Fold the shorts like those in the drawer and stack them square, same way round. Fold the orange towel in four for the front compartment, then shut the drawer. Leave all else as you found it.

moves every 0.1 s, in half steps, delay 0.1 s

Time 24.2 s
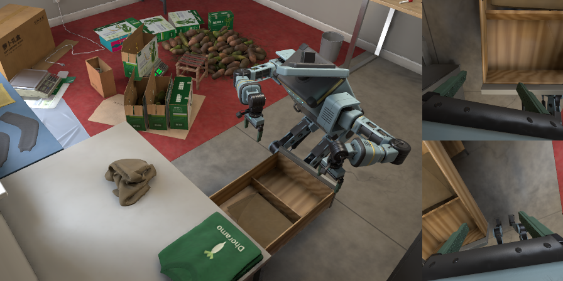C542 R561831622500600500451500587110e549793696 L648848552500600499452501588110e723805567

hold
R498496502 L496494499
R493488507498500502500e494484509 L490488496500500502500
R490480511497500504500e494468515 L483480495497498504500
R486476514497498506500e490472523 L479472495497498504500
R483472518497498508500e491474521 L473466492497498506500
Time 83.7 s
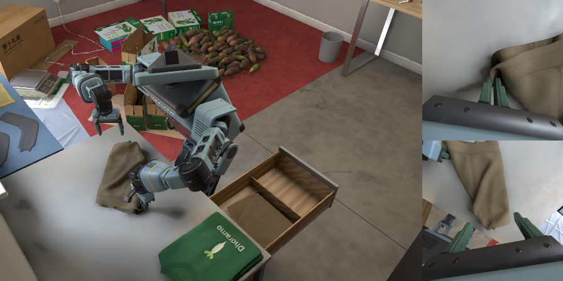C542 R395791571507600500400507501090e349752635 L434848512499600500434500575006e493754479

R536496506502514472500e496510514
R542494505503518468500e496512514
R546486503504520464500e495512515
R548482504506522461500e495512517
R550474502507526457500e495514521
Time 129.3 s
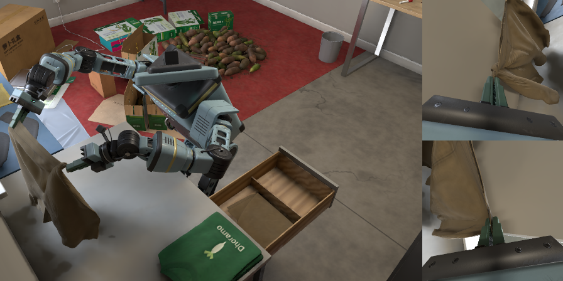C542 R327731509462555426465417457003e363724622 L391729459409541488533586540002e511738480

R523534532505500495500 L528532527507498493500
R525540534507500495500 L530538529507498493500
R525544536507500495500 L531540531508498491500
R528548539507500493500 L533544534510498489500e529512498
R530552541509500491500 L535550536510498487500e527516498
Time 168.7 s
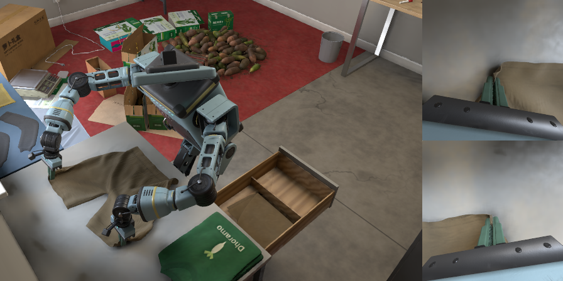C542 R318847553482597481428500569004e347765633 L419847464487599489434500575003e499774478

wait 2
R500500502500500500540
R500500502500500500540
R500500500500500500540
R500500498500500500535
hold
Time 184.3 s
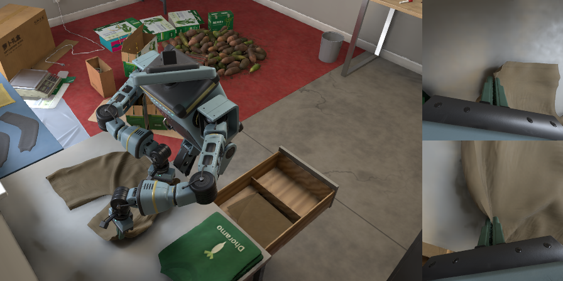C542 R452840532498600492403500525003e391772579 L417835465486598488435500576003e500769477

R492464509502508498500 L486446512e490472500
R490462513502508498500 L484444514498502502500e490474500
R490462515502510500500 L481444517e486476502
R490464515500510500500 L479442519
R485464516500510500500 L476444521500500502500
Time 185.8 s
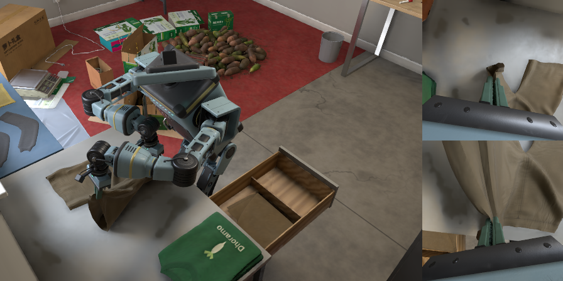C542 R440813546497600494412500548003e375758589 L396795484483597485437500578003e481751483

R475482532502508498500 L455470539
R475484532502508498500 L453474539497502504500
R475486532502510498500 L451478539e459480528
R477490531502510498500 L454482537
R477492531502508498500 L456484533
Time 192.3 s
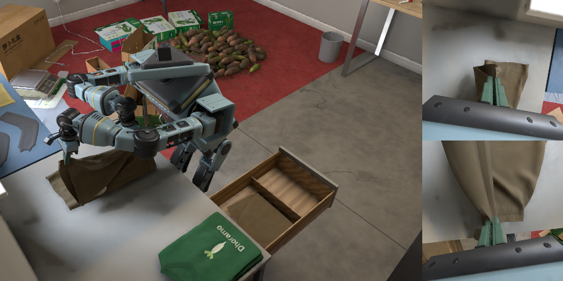C542 R413807571497600497427500568003e351755616 L357787519476596484441498580003e445746512

R512500488 L510498485 B500492500
R514498486 L512498486 B500491500
R514500486 L515498484 B500491500
R514502486 L513500484 B500490500
R515502484 L513498482 B500490500
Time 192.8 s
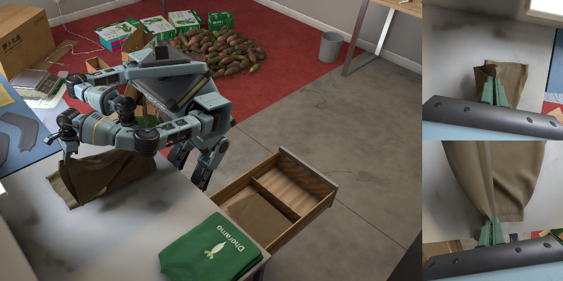C542 R413807571497600497427500568003e351755616 L357787519476596484441498580003e445746512

R517500484 L515498482 B500489500
R517500482 L515498482 B500489500
R517500484 L515500482 B500489500
R517500484 L515500482 B500489500
R517500482 L515500482 B500489500
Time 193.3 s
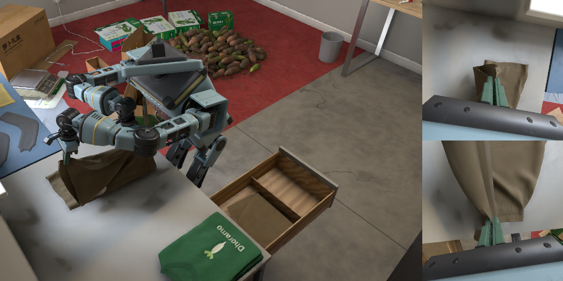C542 R413807571497600497427500568003e351755615 L357787519476596484441498580003e445746513

R517500482 L515498482 B500490500
R517502484 L515498482 B500490500
R517502484 L515500482 B500490500
R516500486 L513500482 B500490500
R516500486 L511500483 B500490500
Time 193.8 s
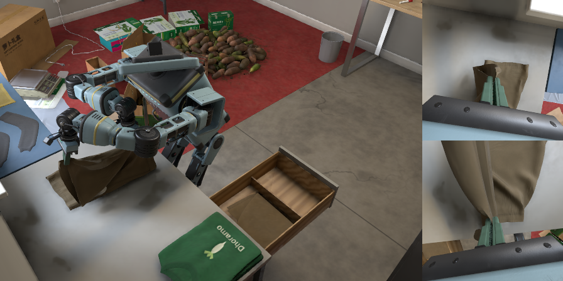C542 R413807571497600497427500568003e351755615 L357787519476596484441498580003e445746513

R514500486 L513500484 B500491500
R514500488e512494490 L512500486 B500491500
R514500488 L510498485 B500492500
R512500490 L508498487 B500493500
R511502492 L508502489 B500494500
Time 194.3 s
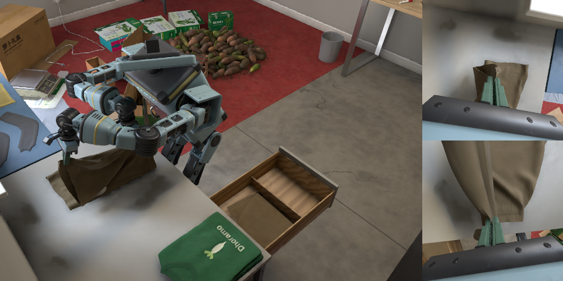C542 R413807571497600497427500568003e351754615 L357787519476596484441498580003e445747515

R511502492 L508500489 B500495500
R509502493 L508498491 B500495500
R507502495 L505498493 B500496500
R507500497 B500497500
L501500496
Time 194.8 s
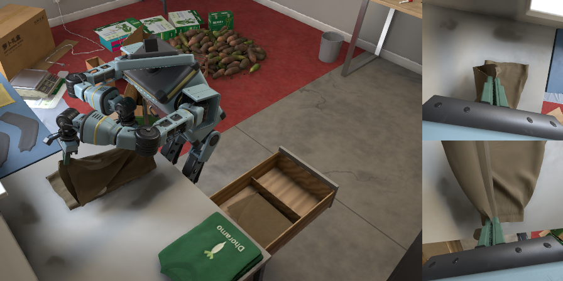C542 R413807571497600497427500568003e351754616 L357787519476596484441498580003e445747515

R504500499
hold
hold
hold
R500500500500500500500 L500500500500500500500
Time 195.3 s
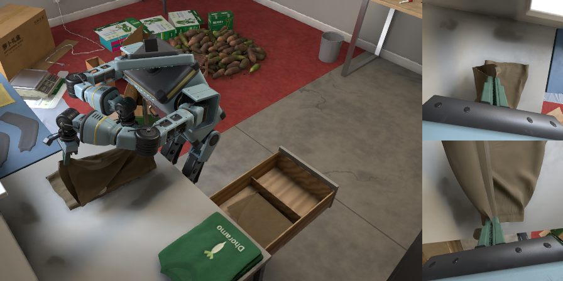C542 R413807571497600497427500568003e351754616 L357787519476596485441498580003e445747515

hold
hold
hold
hold
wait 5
R500500500500500500500 L500500500
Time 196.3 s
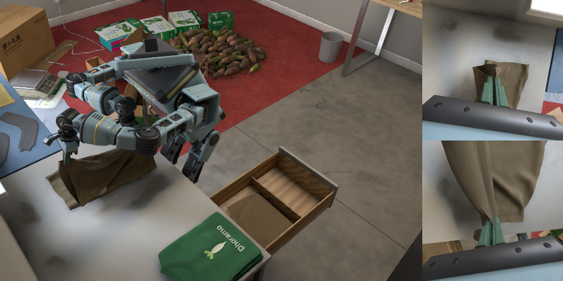C542 R413807571496600497427500568003e351754616 L357787519476596485441498580003e445747515

hold
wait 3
R497502504 L493502505
R494504509500502498500 L488504510
R490506515500504498500 L481506517500500502500
R487506516502506498500 L479506519
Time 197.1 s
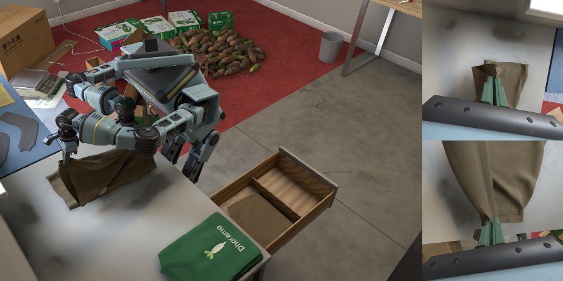C542 R412807571497600496427500568003e350754616 L356788520476596485441498580003e444747516

R485508520502506498500 L474508522499502504500
R484510522502506498500 L470510526
R480512523502506498500 L465514531499502504500
R477514527502508498500 L462518532
R476518526500508498500 L460524534501500504500
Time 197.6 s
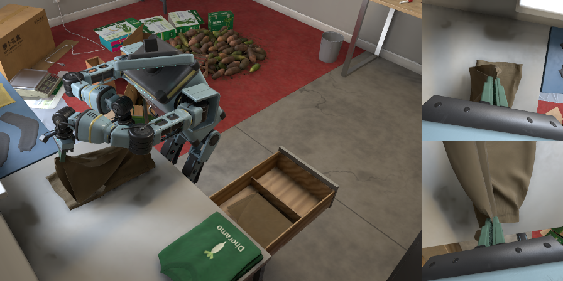C542 R408809576497600498431500572003e345756621 L349791527474596485442497581003e438749520

R476520526500508498500 L458528536501502504500
R476522526502508498500 L458532534501502506500e470512526
R476524524502508498500 L460534532
R476526524502510498500 L463536530499502504500
R476526524502510498500 L463538530499502504500
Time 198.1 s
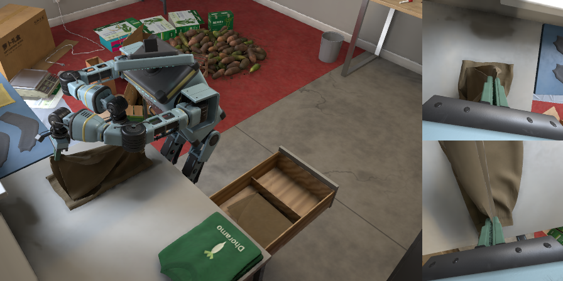C542 R401815583498600498436500577003e339760628 L339799536472595487443494582003e429753527

R478528523502508498500 L463540529499502506500
R480530521500508498500 L465542527501502506500
R481532519500510498500 L468544525
R483532520502510498500e486514524 L470548524499502504500
R483534518502508498500e488514522 L470550522499502506500
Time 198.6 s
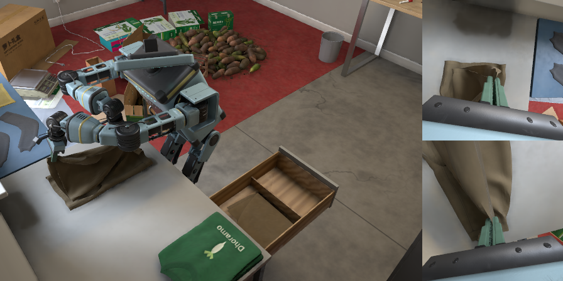C542 R395822588498600498443500582003e334764636 L330810544469594488445492583003e422760535

R485536516500508498500e488518524 L474550520
R488536514501508496500 L477550517501500504500
R490532515502508498500 L479548515501502504500
R492530511502508498500 L482544511
R494528509500506498500 L487538508499502504500
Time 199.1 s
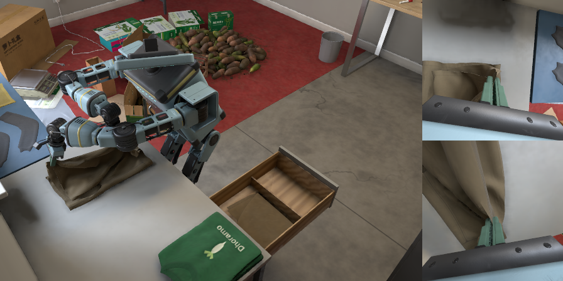C542 R390831592499600499449500586003e331769641 L324823550467594489446490584003e418767542

R495524507500506498500 L489534506
R497520508 L489530502499500504500
R499516506502504498500 L491524503
R499512504 L494518501499500504500
L494510499
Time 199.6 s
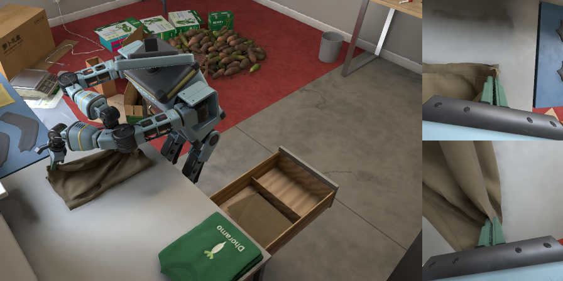C542 R389837594499600500453500588003e331773644 L322831552465593490448489585003e417772546

hold
hold
hold
R502506502500502498500 L496508497
R497512504500504498500 L492516497499500504500
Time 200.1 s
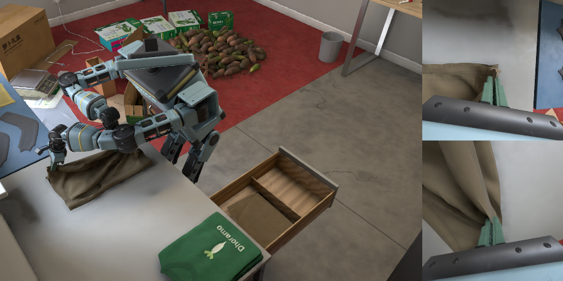C542 R388837594499600500454500589003e331773644 L321833552464593490448489585003e416773546

R493518503500506498500 L488528496501502504500
R491522503500506498500 L486534496501502506500
R491524505500506498500 L486538498
R491524505502506498500 L486536496499502506500
R493520505502506498500 L488530496499502506500
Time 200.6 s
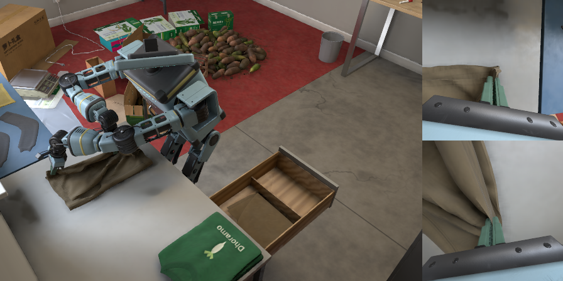C542 R386842595500600500458500591003e330776647 L319841552462592492450487585003e416777550

R495516503500506498500 L491524494499500506500
L494514497
hold
hold
hold
R502502500502500498540 L499500496500500502540
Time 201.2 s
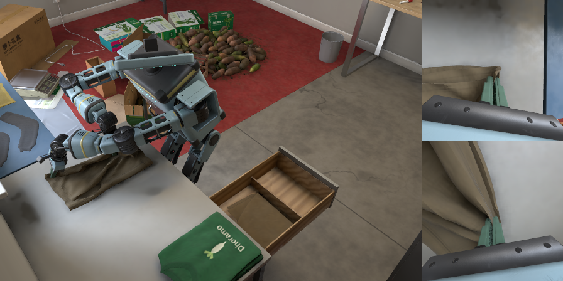C542 R385845595500600500461500592003e330778648 L318845552460591492451486586003e415780552

R502502502502500498540 L499500496500500502540e499494496
R502500500500500500538 L498500498500500500540e498492500
hold
hold
L500500500
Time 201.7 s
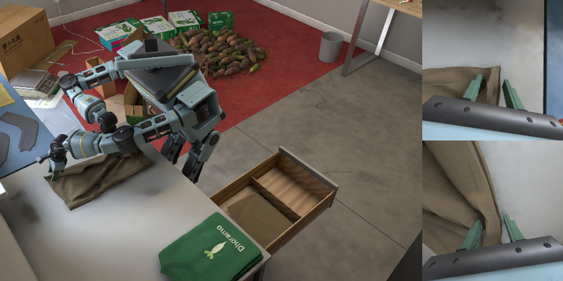C542 R385845595500600500461500592050e330778648 L318845552459591492451486586050e415779552

hold
hold
hold
R500496500 L502494500500500500540
R500492500e498488498 L504488501500500500540
R500488500 L506482499500500500540
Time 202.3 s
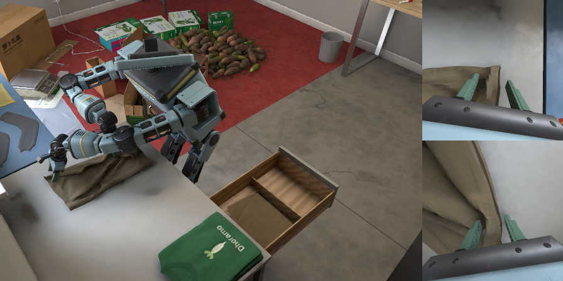C542 R385844595500600500461500592050e330778648 L318844552459591492451486586066e415779551

R500488500 L508478499500500500536
R500486502 L508474499
R502482502 L508472501
R502478500 L510466502
R502476500 L512462502
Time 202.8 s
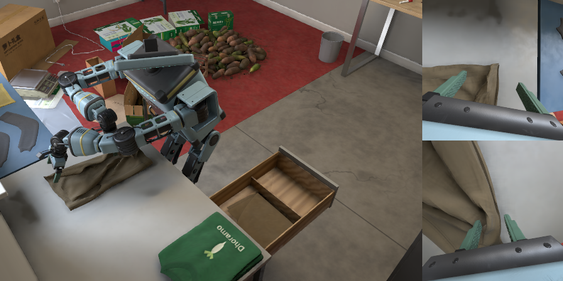C542 R385840596500600500461500592050e329775648 L320838552459591492451486586110e417776546

R502474502 L516458501
R502472502 L523456498500502498500
R502470500 L538454492499508496500
R502470500 L555452485499512494500e535464443
R502470500 L573452477500514490500
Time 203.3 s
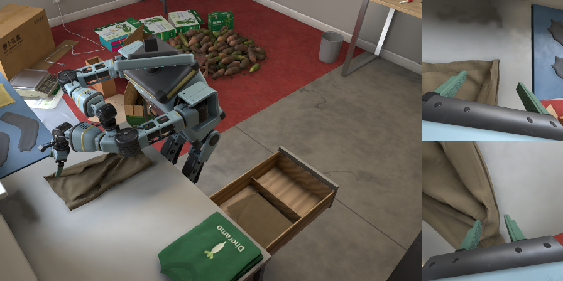C542 R385833596500600500461500592050e329771648 L327826551461592493453487588110e421770537

R504470503500498500500 L583452473498518488500
R508470501502494498500 L586454471498520488500
R510472502503490496500 L588454471498520488500
R512476500503486496500 L588454471498520488500e563466449
R514478498503484496500 L588454471498520488500
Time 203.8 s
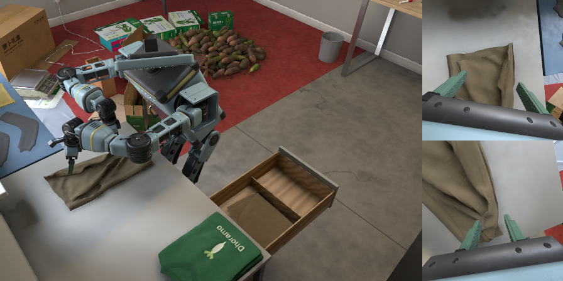C542 R387825596502600501456500590050e329767647 L349813544469595497467492594110e436762521

R516478499503482496500 L588454471498520486500
R516478501503482496500e506482487 L588454471498520486500
R516478501503484496500 L588454471498520486500
R516478499503484496500 L588452471498520488500
R514478498503484496500 L588454471498520488500
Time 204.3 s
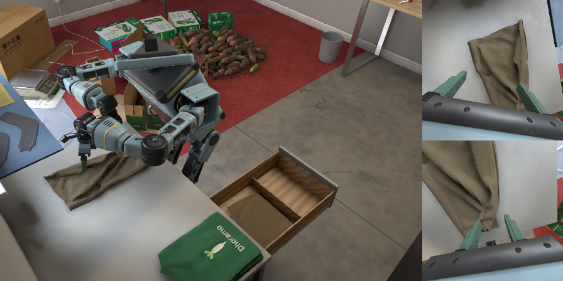C542 R391819596505600504442500582050e330763644 L372800537480598499484497599110e452754510

R514476498505484497500 L588454471498520486500e562472480
R514478500505484497500 L585456473500518486500e561470483
R514480500503484496500 L581456474500518488500e557478487
R512480500503486496500 L573460475498516489500e555484488
R512482500503486496500 L566466478498516489500
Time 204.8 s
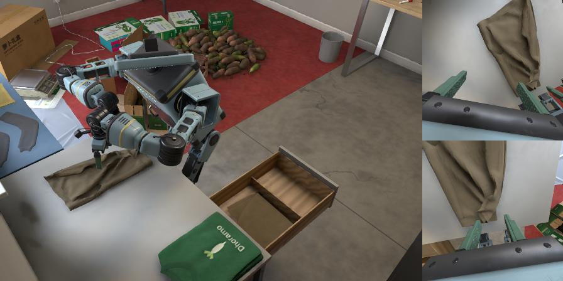C542 R395813596507599508431499572050e331761640 L394788530490600501501499600110e469748505

R511484498503488496500 L560468481500514490500
R510486500502490498500 L553470482499512492500
R508488499500492498500 L545476485499510492500
R508490501500492498500 L538478488499508494500
R506492501500494498500 L532484491499506496500
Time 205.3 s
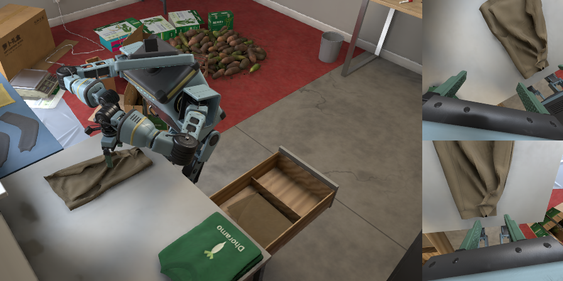C542 R398809595509599510424500565050e333759638 L409781525498600501512500599110e480745503

R504494499502496498500 L526486492499506496500
L515492494
R500500500500498500500
hold
hold
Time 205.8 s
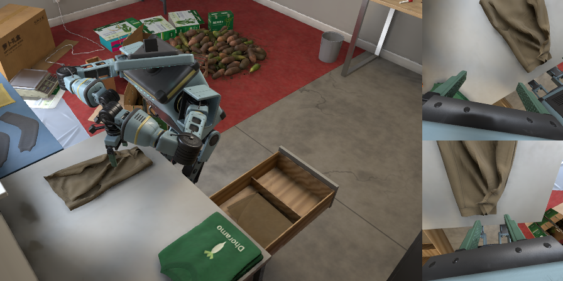C542 R399808595509599511422500562050e333759637 L413778524500600500515500599110e484745503

L489504504500496500460
L478508511500494502500
L469512515500492502500
L463514518500490502500
L454518523500488502500e456498507
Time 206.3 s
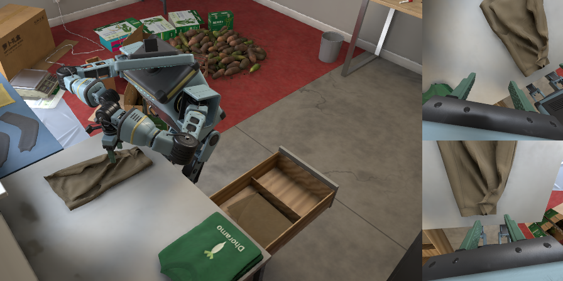C542 R399808595509599511422500562050e333759637 L408780526499600500510500599069e480745503

L445522526499486504500e450496510
L436524530499484504500e445500512
L432526536499482504500e439502515
R500500500 L425528537499480506500e434504520
L423528538501480506500e429504525
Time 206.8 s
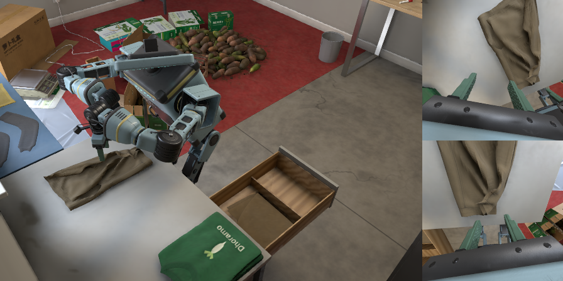C542 R399808595509599511422500562050e333759637 L392786534496600499496501600070e466745506

L423528538501480506500
L423528538499478506500
L421530538499478506500
L421528538499480506500
L425528537499480504500
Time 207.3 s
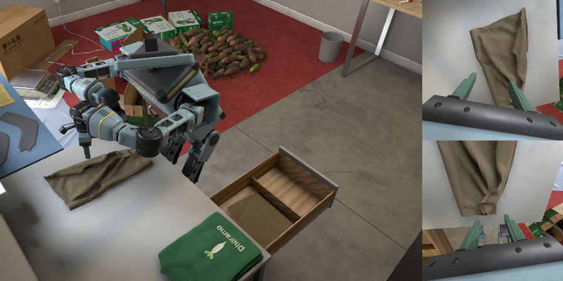C542 R399808595509599511422500562050e333759637 L371794544492600497476501597070e447747514

L430528535499482504500
L434524532499484506500e451506541
L443522529499484506500e455504539
L451518525499486504500e462506536
L460516520500490502500
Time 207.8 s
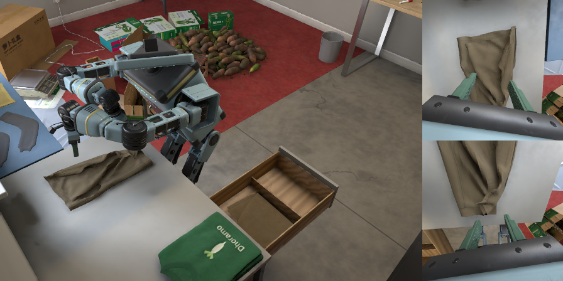C542 R399808595509599511422500562050e333759637 L354801553489599495461500592070e432749526

L467510515499492504500
L474510512500494502500
L485506506500496502500
hold
L502500500
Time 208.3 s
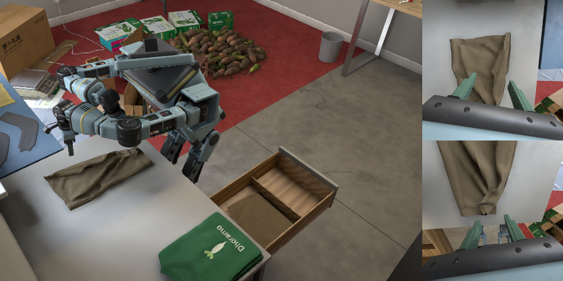C542 R399808595509599511422500562050e333759637 L347803556488599494456500590070e425751532

hold
R500500500500500500494
R500502500500496500500
R502504498500492500500
R502506498498488500500
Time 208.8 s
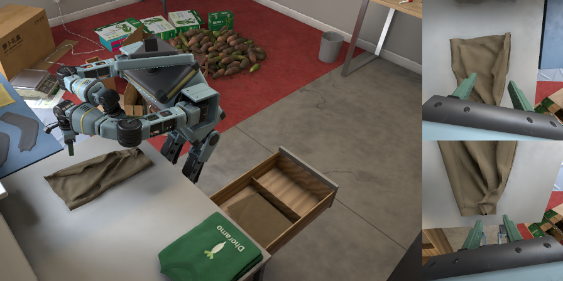C542 R399809595509599511421500561044e333759637 L347803556487599494456500590070e426751532

R502506498498486500500
R502508498498484500500
R504510499498480500500
R504510499498478500500
R507510497498476500500
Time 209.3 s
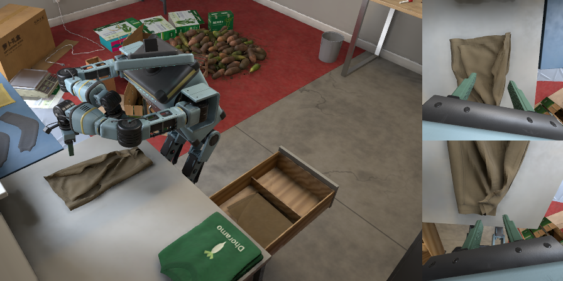C542 R400811595508599511412502548044e334760636 L347803556487599494456500590070e426751532

R507512497498472500500
R507514497496470499500
R505516497496468499500
R507516495496466501500
R507516495496464501500
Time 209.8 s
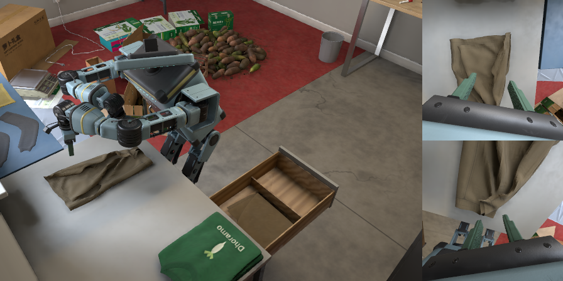C542 R401814594505599510403503522044e335763634 L347803556487599494456500590070e426751532

R509516495496464499500e506502491
R509518497496464499500
R507518497496462499500
R507518495496462499500
R507518495496462499500
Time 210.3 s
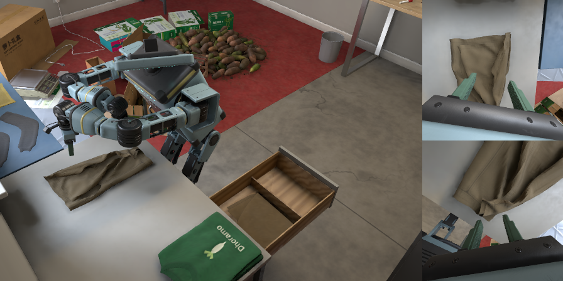C542 R403819593502600507401503488044e337765631 L347803556487599494456500590070e426751532

R509516495496464499500
R509516497496464499500
R507518497496462499500
R507518495496462499500
R507518495496464499500
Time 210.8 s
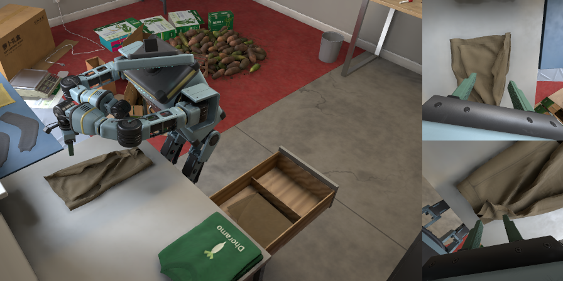C542 R405824592501600504411503454044e338768629 L347803556487599494456500590070e426751532

R507518495496464499500
R509516497496462499500
R509516495496464499500e507502493
R507520495496468499500e505502495
R505524497498474500500
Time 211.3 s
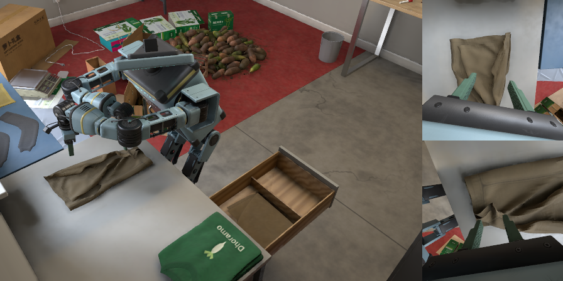C542 R408828591501600501432501427044e340770628 L347803556487599494456500590070e426751532

R502528498498482500500
R503530496498490500500
R503534496500494500500
R502532498
R502528500500498500500
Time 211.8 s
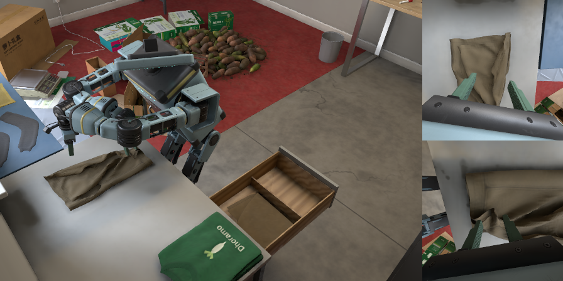C542 R408836590501600500442501419044e341773627 L347803556487599494456500590070e426751532

R502526498
R500524498
R500522498500498500500
R500518498
R502516500
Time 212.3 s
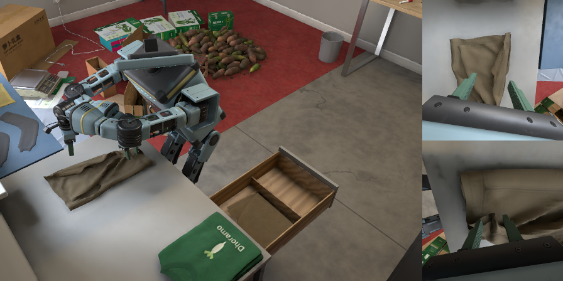C542 R409843589501600500443501418044e342778627 L347803556487599494456500590070e426751532

R500514500
R500510498
R500506498
R500502500
hold
